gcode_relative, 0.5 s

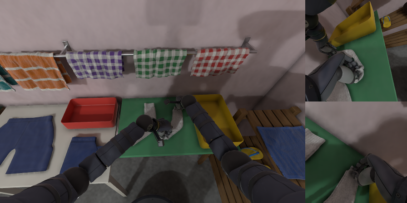R 653 -158 834, 1 0 -100, 100 -4 1, 0, tips 16 43 121, 20 57 124, 4 56 123, -12 56 122, -28 58 109. L 472 -64 834, 0 -1 -100, -52 86 -1, 0, tips 16 -44 121, 21 -57 124, 4 -55 123, -12 -57 122, -28 -59 109. Base. Head 0 50. Camera 126 1 1534, 64 0 -77, 0 -100 0

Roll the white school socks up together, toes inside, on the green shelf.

T1 G91 G1 X-3.5 Y-0.1 Z-0.9
T1 M100 (thumb) 1.2 6.3 -3.3
T1 M100 (index) 0.4 -4.3 -0.9
T1 M100 (middle) 0.6 -3.4 -0.8
T1 M100 (ring) 0.0 -2.0 0.0
T1 M100 (little) -0.1 -2.1 0.0
T2 G91 G1 X1.8 Y-3.0 Z0.6
T2 M100 (thumb) 1.1 -6.3 -3.7
T2 M100 (index) 0.0 3.7 -1.5
T2 M100 (middle) -0.2 3.5 -1.0
T2 M100 (ring) 0.0 2.7 0.0
T2 M100 (little) -0.1 2.7 0.0
